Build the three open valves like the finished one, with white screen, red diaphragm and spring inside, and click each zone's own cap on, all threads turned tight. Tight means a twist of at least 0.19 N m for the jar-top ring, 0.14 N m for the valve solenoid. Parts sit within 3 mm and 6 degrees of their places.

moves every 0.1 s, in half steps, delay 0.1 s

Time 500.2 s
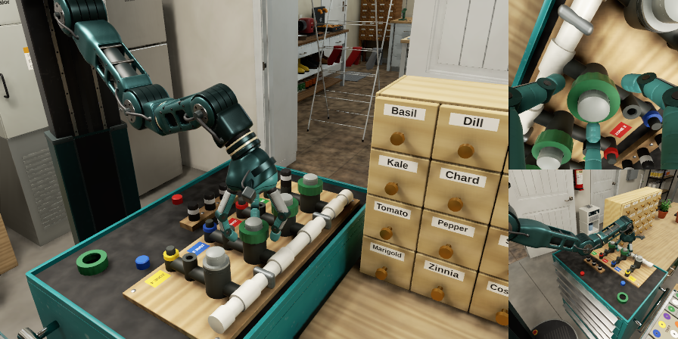C525 R498608417500600500415500553072t500456653i538522652m462522652e439563474

hold
hold
R514498508
R527500517
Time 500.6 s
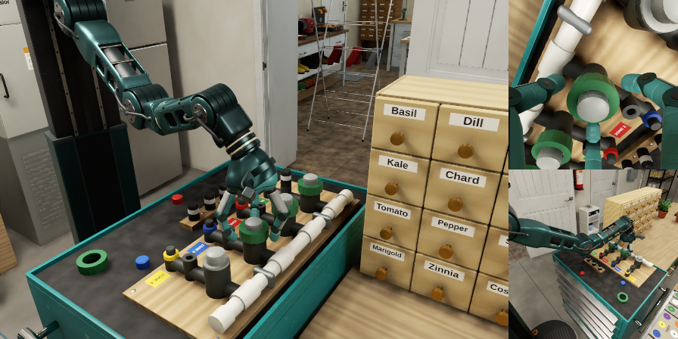C525 R498608417500600500415500553072t500456653i538522652m462522652e439563474

R517500536
R498500550i498499500
R481502542
R470502516i494496500
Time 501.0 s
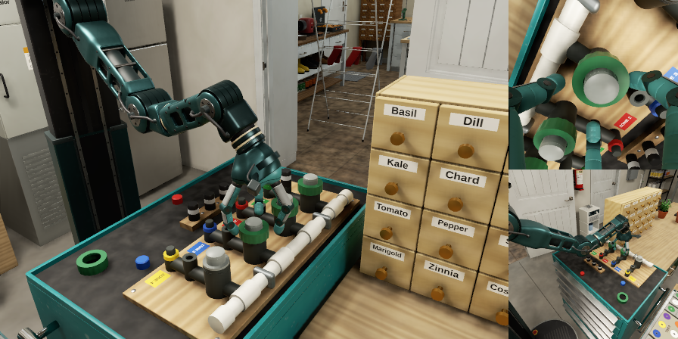C525 R499607424500600500415500553075t500456653i542524652m462522652e440566478

R471500480i497498500
R475500452i499500500
R465502442
R455502450t500505499
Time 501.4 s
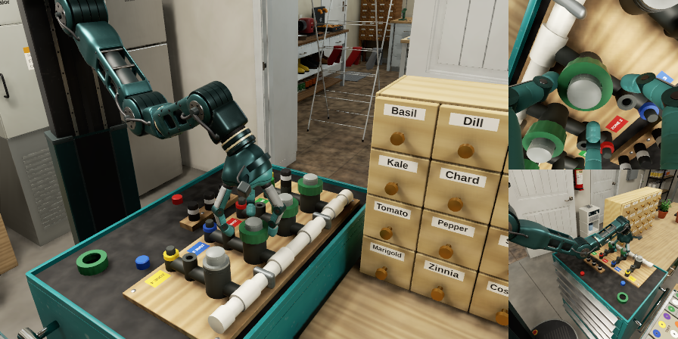C525 R495607419500600500415500553075t500451653i538522652m462522652e437568477

R469500458t500507499
R499498468t500507499
R533498489t500502500
R556500503t500499500
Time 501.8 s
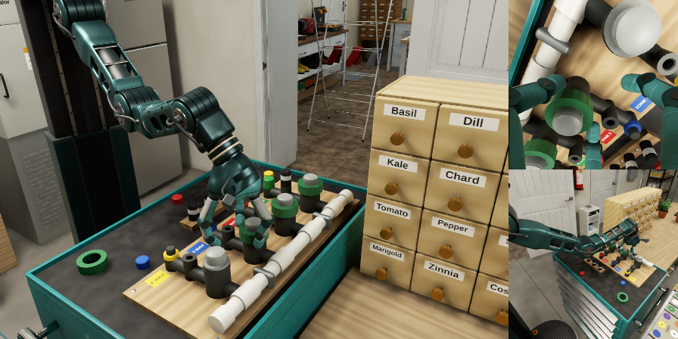C525 R491608411500600501415500553071t500457652i538522652m461523652e435563471

R569500498
R564500486m506496500
R546500498m508495500
R523500519
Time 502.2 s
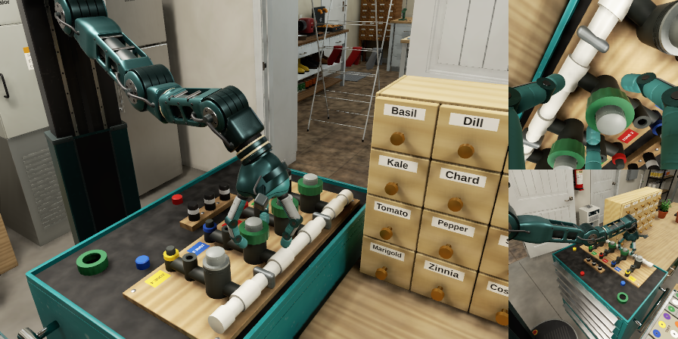C525 R504608411499600500415499553074t500456652i538522652m459524653e443551469

R494500536m502499500
R473498547m499500500
R471500560
R479500562
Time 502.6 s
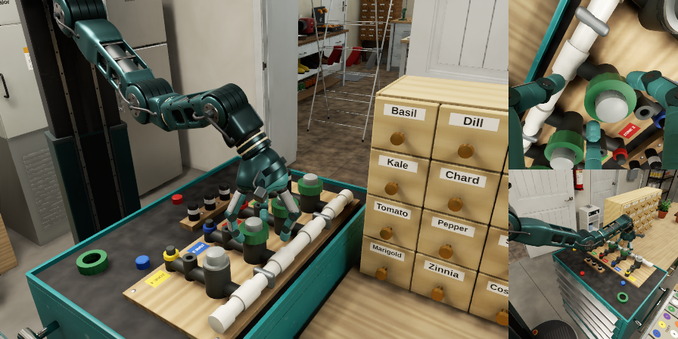C525 R501608418500600499415500553075t500456652i543525653m463522653e442559474

R478500544i493496499
R472500515i493496499
R472500477i497498500
R475500452i500500501
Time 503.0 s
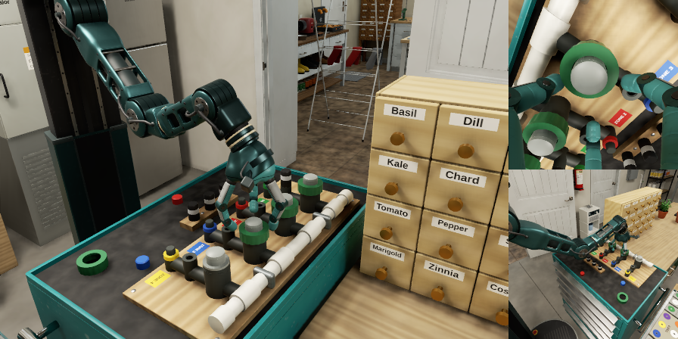C525 R496608425500600500415500553071t500455652i537522652m462522653e438570479

R465500442
R452502445t500505500i501501500
R467502454t500508500
R498498466t500508500
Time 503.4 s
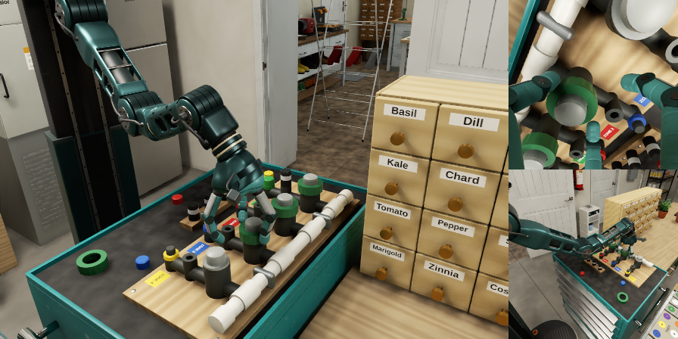C525 R490608414500600500415500553073t500453653i538522653m462522653e435567474

R533496489t500502500
R553500510t500499500
R547500523
R525500529m505497499
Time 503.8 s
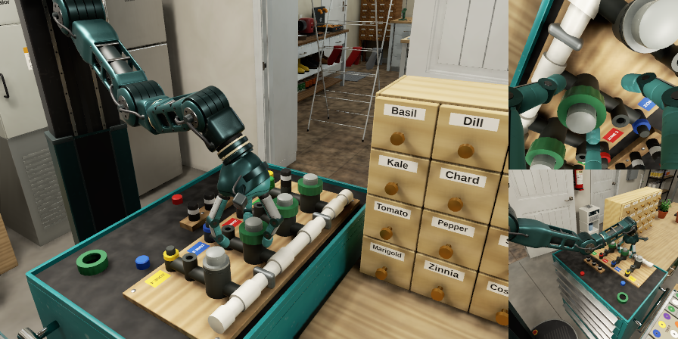C525 R496608413500600501415499553074t500457653i538522652m458524653e438560471

R505502520
Rm501500500
hold
R498498501
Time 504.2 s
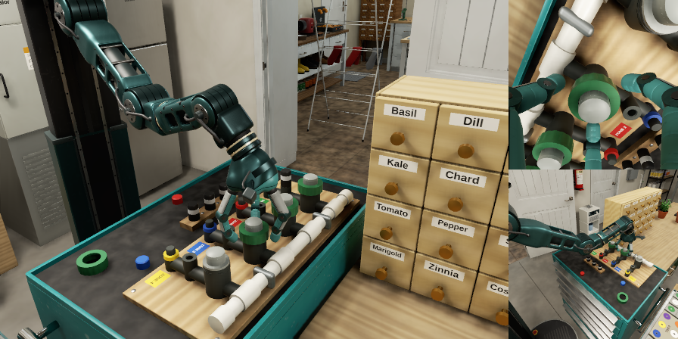C525 R498608416500600500415500553071t500456653i538522652m462522652e439563474

R501500502500492500500t500503500i498499500m502499500
R503504501500456500500t500505500i496498500m504498500
R500504500500416500500t500505500m504498500
R499502498500402500500t500505500i496498500m504498500
